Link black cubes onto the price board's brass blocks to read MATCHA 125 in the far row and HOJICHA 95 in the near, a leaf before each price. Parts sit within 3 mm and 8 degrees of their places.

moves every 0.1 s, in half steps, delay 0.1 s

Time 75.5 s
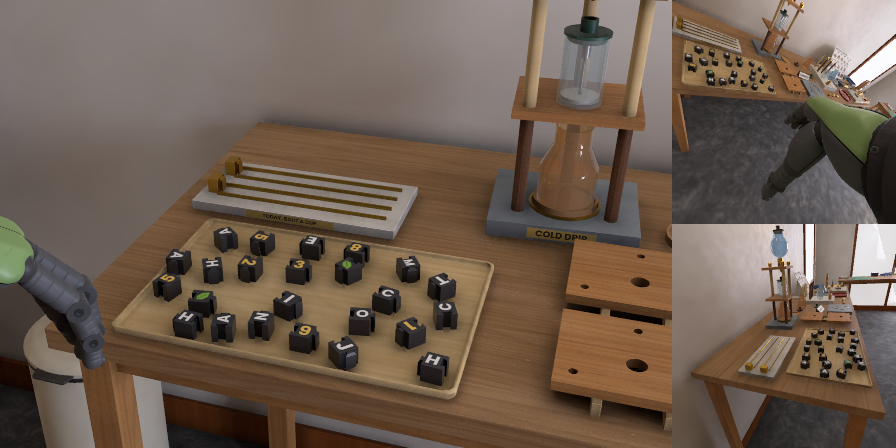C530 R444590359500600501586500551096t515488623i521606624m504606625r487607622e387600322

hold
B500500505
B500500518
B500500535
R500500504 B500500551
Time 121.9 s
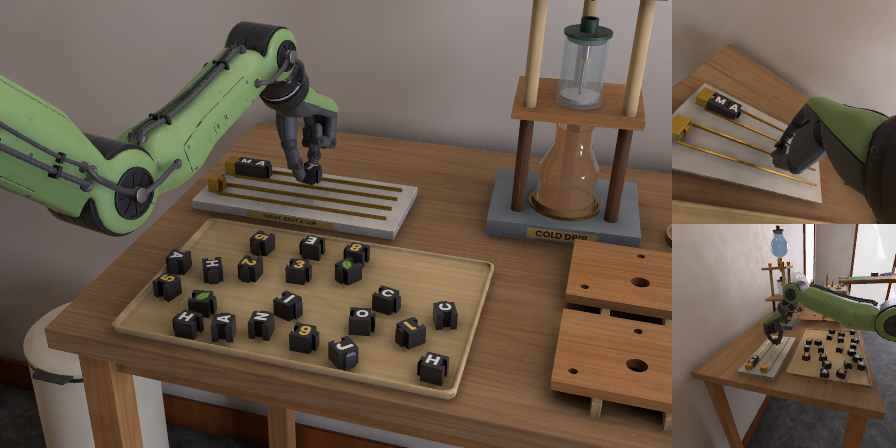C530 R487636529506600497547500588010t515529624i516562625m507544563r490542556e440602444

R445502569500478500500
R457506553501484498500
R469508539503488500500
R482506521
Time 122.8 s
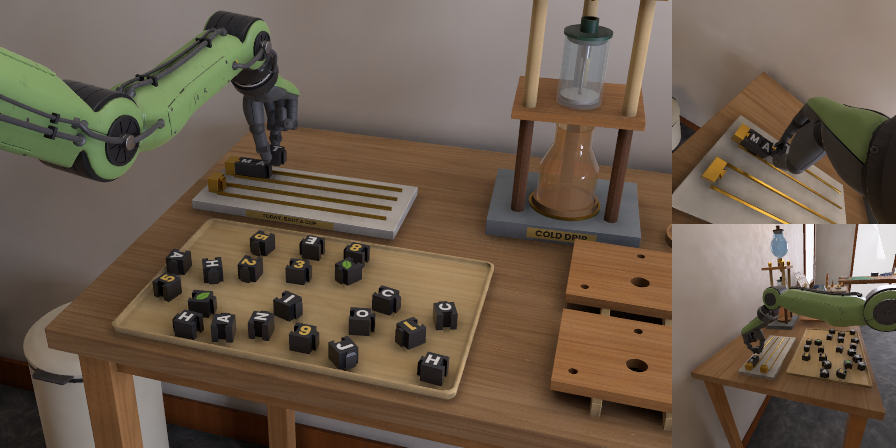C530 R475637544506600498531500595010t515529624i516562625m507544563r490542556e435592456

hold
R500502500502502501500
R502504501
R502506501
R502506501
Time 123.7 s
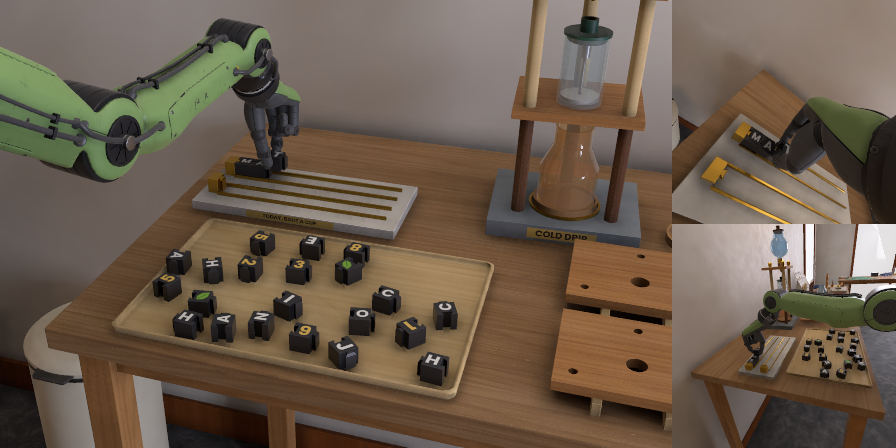C530 R476640544506600498532500595010t515529624i516562625m507544563r490542556e435592456

R499510502
R500508500
R498508499
R498510499
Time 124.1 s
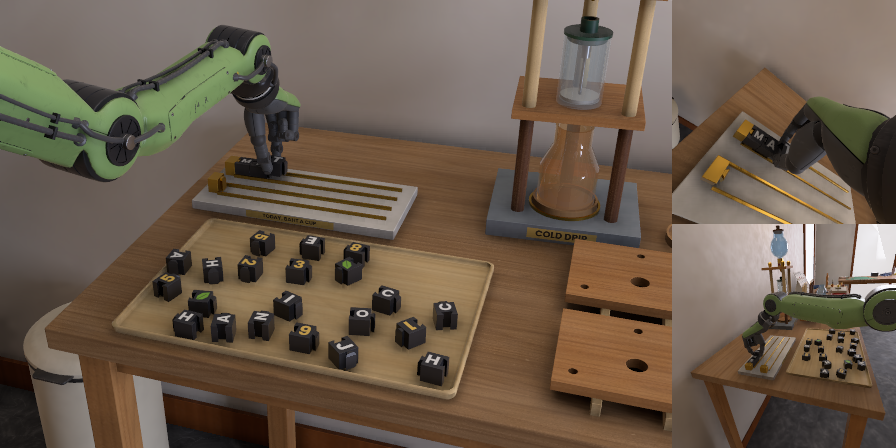C530 R475642544506600498532500595010t515529624i516562625m507544563r490542556e435592456

R499510502
R499510502t501513496i501487496m500501499r500501500
R500506500t501506499i501494499m500501500
Rt500499500i500501500m500499500r500499500
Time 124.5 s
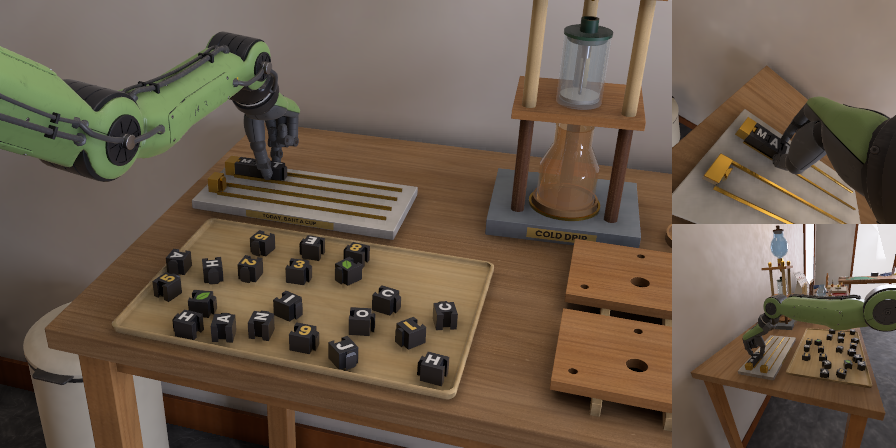C530 R475644545506600498532500595010t515529624i515563625m507545563r490543556e435592456

Rt500498500i500502500m500499501r500499500
Rt500497500i500503500
Rt500497500i500503500
Rt500497500
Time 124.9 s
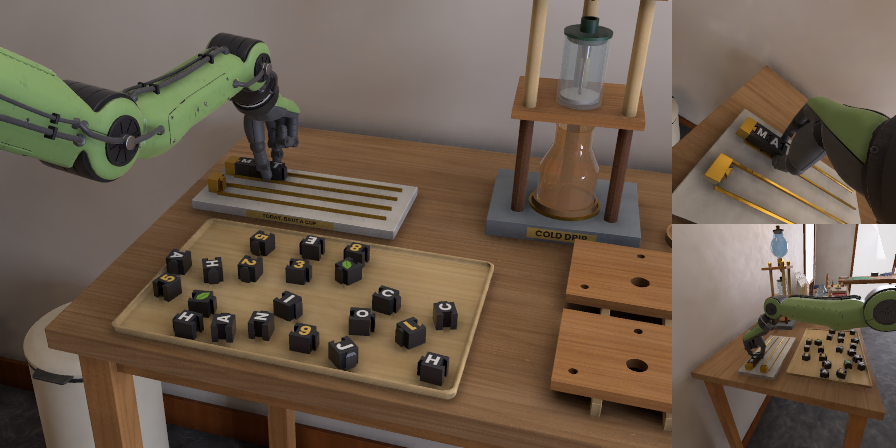C530 R475644544506600498532500595014t515526624i515565625m507544563r490542556e435592456

Rt500499500i500503500m500499504r500499504
Rt500499500m500500506r500499505
Ri500502500m500500508r501498506
Rm500500506r500499506
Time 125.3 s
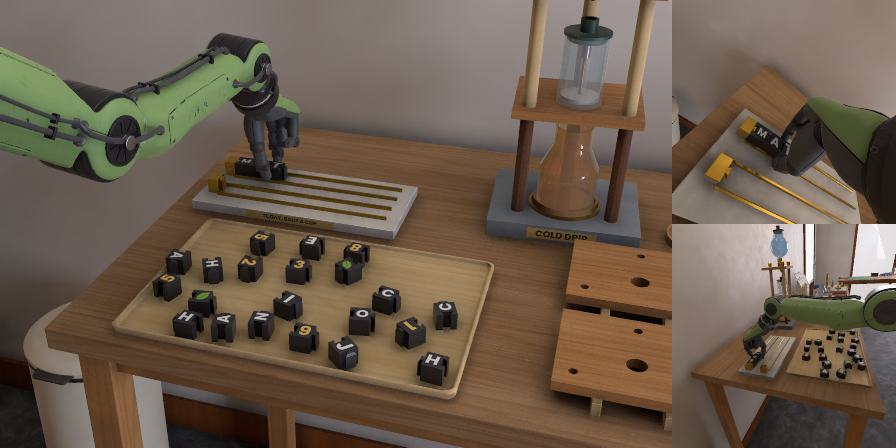C530 R475644544506600498532500595017t515524624i515569625m507543568r490541560e435592456

Rm499500505
Rr500500503
hold
R501482498m500500501
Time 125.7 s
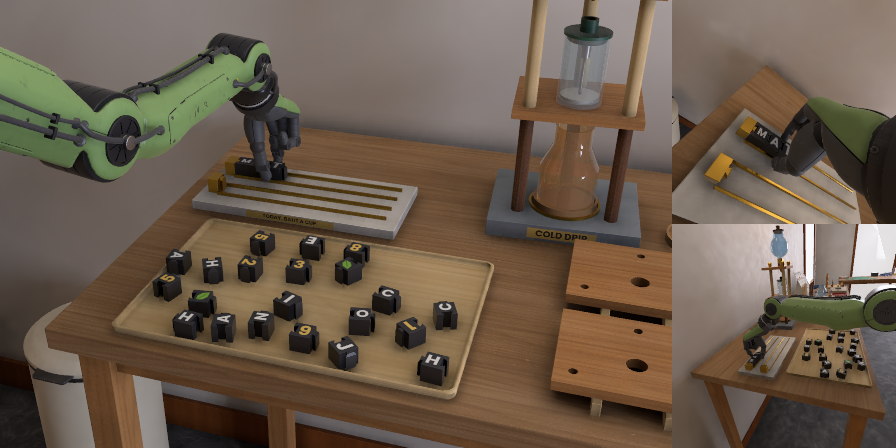C530 R475644544506600498532500595018t515524624i515570625m506543574r490540565e435592456

R501460496t500498500i500502500
R512456469498500496500
R529466432497500490500
R542480405495502486500
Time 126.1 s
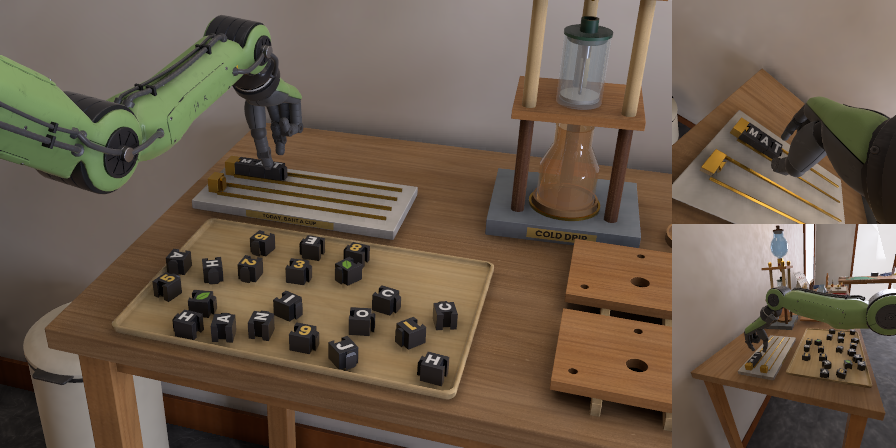C530 R477637540508600498532500595020t515523624i516571625m506543574r490540566e435595454

R549492392493504485500
R548500389492506484500
R548502389492508484500
R550502390492510484500
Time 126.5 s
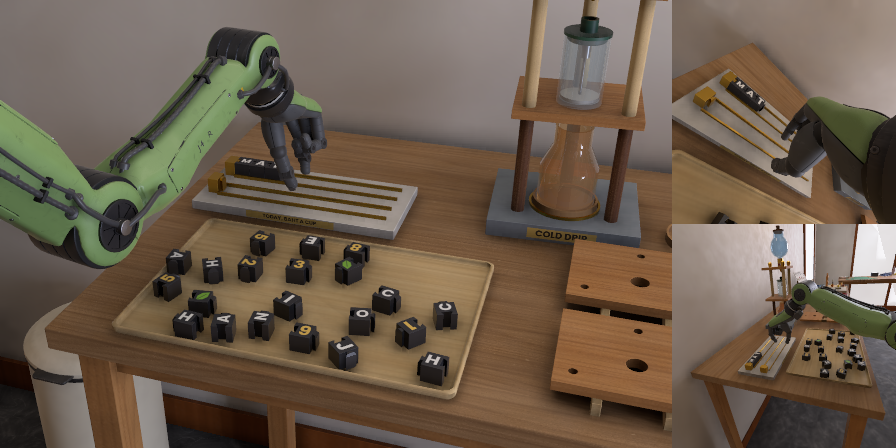C530 R487635517519598493535500594020t515522624i516572625m506543574r490540566e437608439

R550502390493512483500
R550502390492512484500
R550502390492514484500
R552502392492516484500
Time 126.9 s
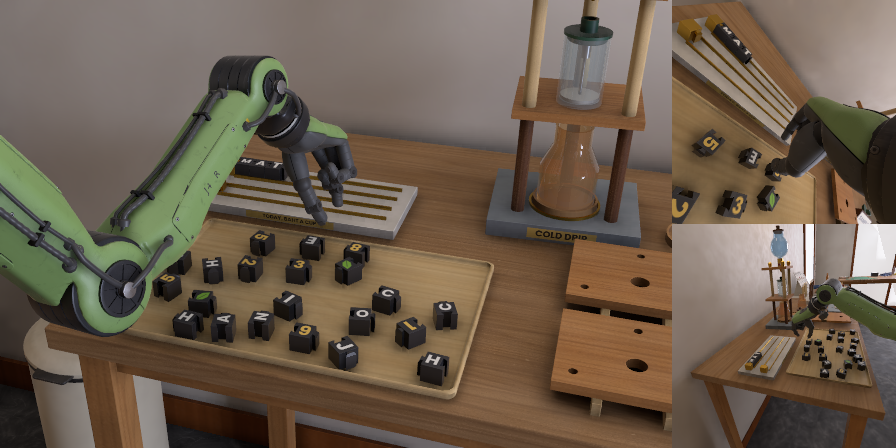C530 R498635493530594486543500590020t515522624i516572625m506543574r490540566e442615420

R550502393491516486500
R546506400491514486500
R539512412492512487500
R531520434494508491500
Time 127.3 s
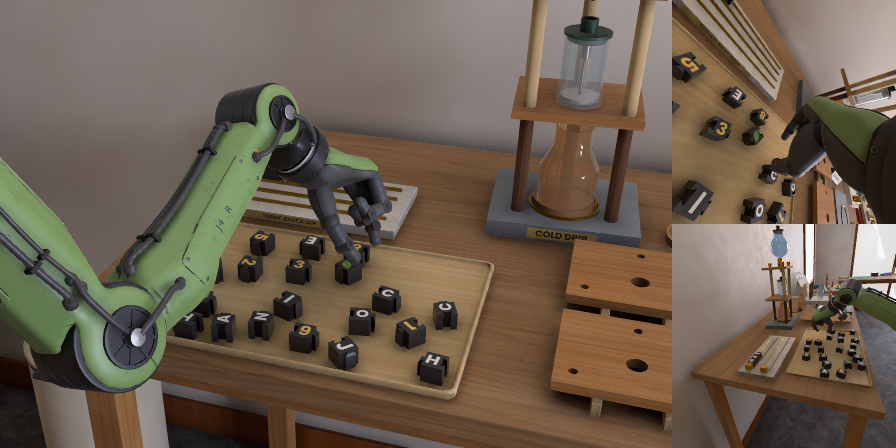C530 R508636471538590477552500585020t515522624i516572625m506543574r490540566e448616400

R523530455495502494500
R513526475
hold
hold
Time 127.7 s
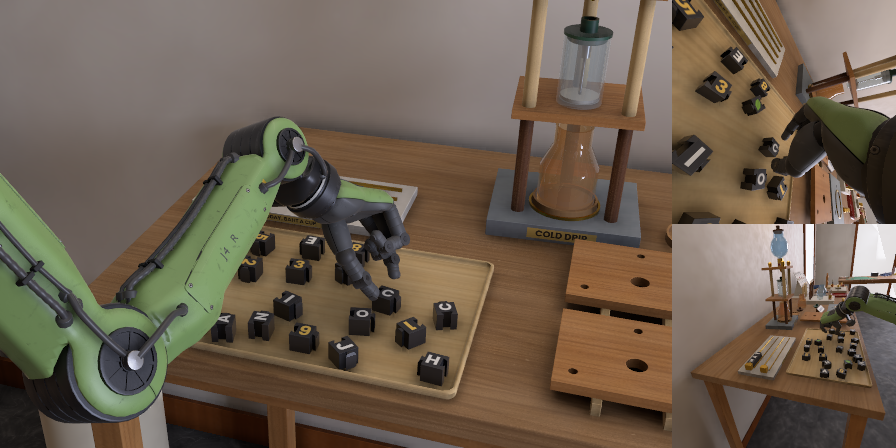C530 R512641462541587474554500584020t515522624i516572625m506543574r490540566e450615390

hold
hold
R502512504502504504500
R505524506505508506500
R504526505
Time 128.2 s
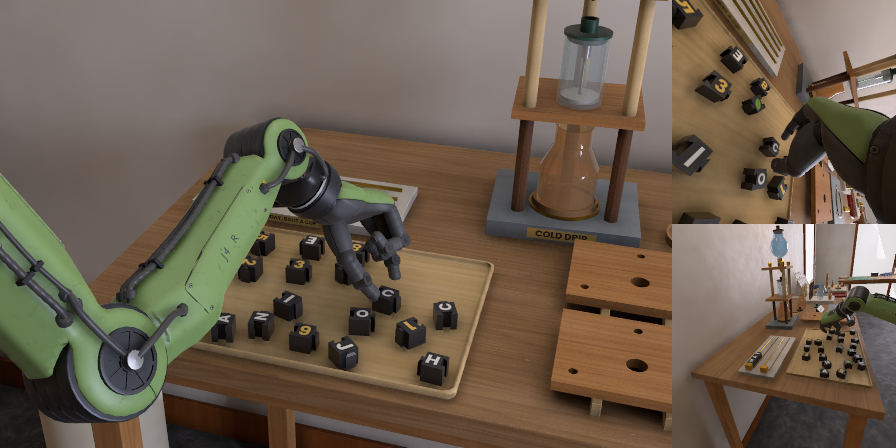C530 R513642462540588474555500584020t515522624i516572625m506543574r490540566e450615390

R499522502502500501500t500504500i499496500
R498516499500498500500i499495500
Rt500504500
Rt500504500i500494500
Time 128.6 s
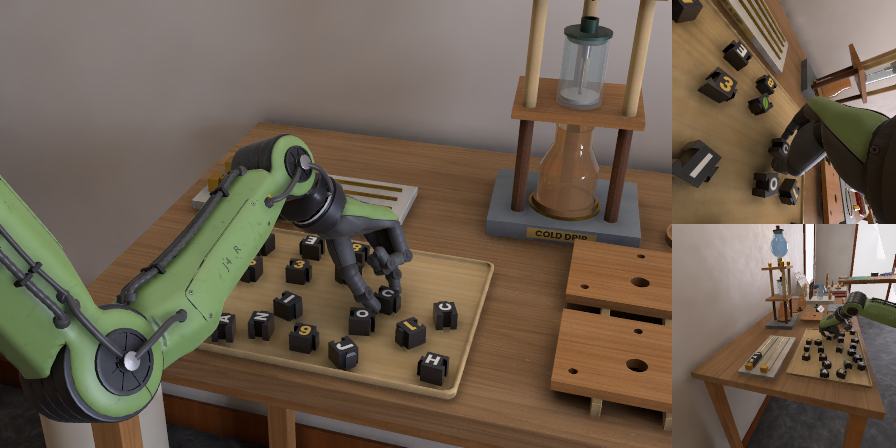C530 R513647463538589475556500583017t515525624i515569626m506543574r490540566e449616390

Ri501494500
Rt500503500i501494500
Rt500499500i500498499
Rt500504499i500495498m500500498r500501499
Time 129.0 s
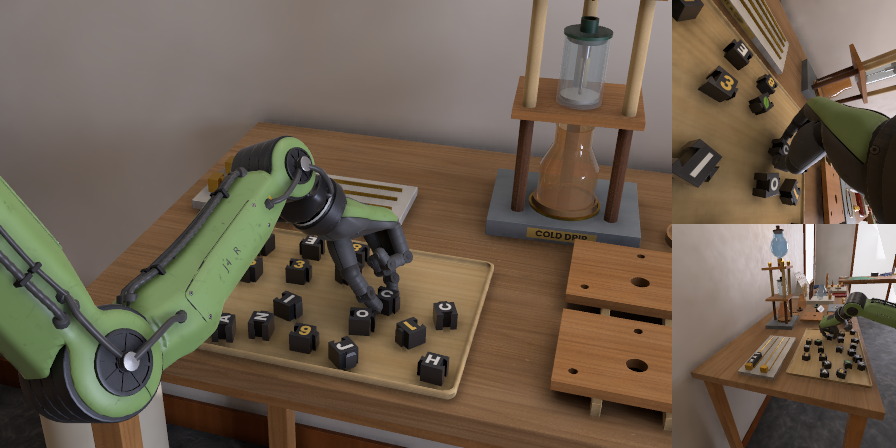C530 R513647463538589475556500583011t515527624i516564626m506543574r490540566e449616390

R500500500502502501500m500500497r500501498
R502498501504516508500t500506499i500496499r500500497
R504498501511530515500m500500497r500500497
R506498499519544519500t501505499m500500497
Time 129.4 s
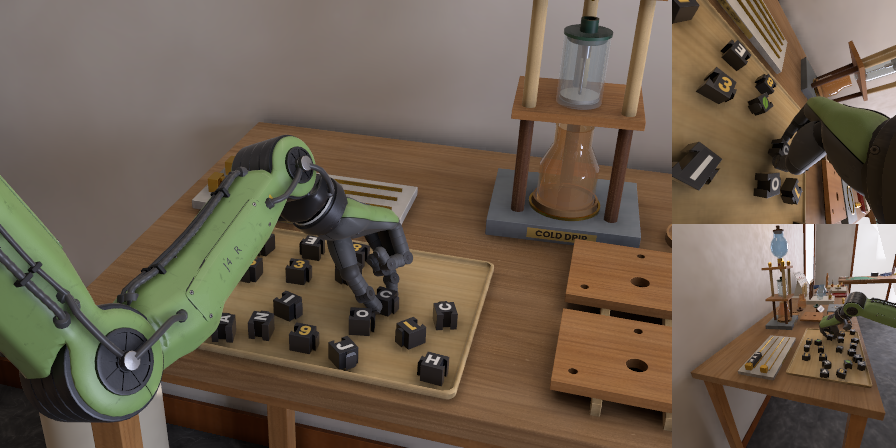C530 R513647463534590475560500580011t515527624i515563625m506543572r490541564e450616391

R507498497522552521500t501504499r500501498
R505500496523554519500
R504500498525552516500
R504500495523546512500
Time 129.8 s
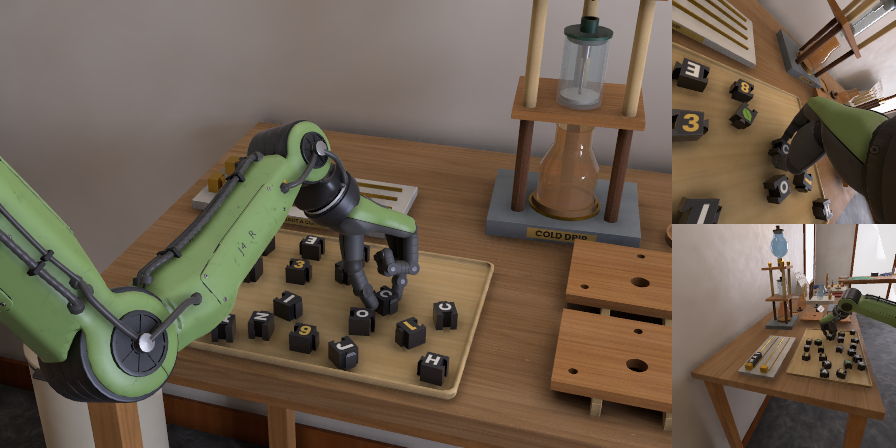C530 R513647463512597481584500554011t515528624i515563625m506544569r490541561e452614395

R504500495519536509500t500503500i500497500m500500499
R502500497509520504500t500501500i500499500
Rt500499500i500501500m500500501
Rt500498500i500502500m500500501
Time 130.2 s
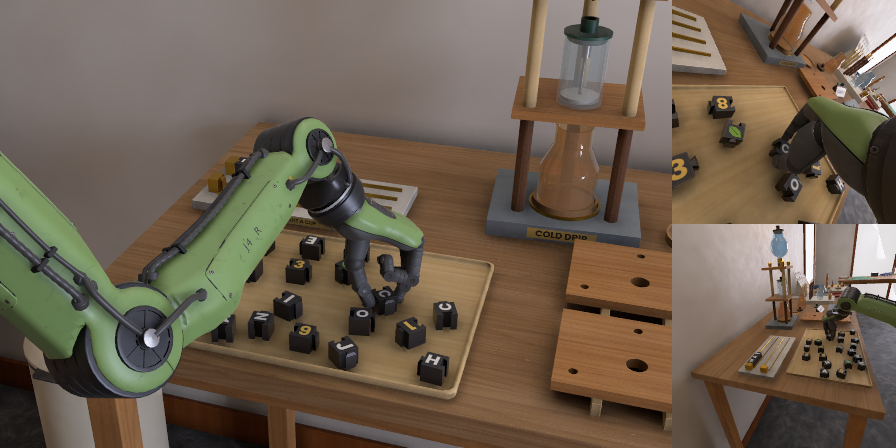C530 R513647463502600492595500530011t515527624i515563626m506544569r490541561e453613395

R500500500500500500500t500497500i500503500
hold
Rt500499500i500503500m500500501r500500502
Rm500500502r500499503
Ri500503500r500499504
R498498506498494499500t500499500m500500502
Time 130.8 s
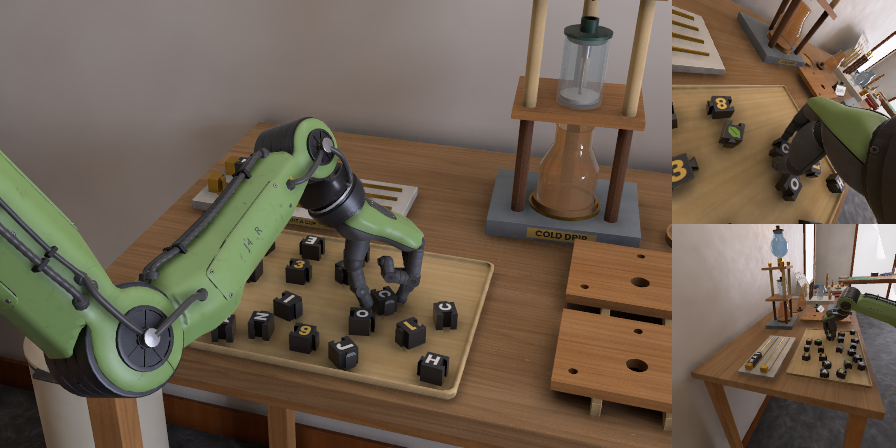C530 R513647463502600492596500530016t515524624i515568626m506544570r490541562e453613395

R496496512497488498500m500500502r500500502
R496496509497490498500m500500502
Rm500500502r500500501
hold
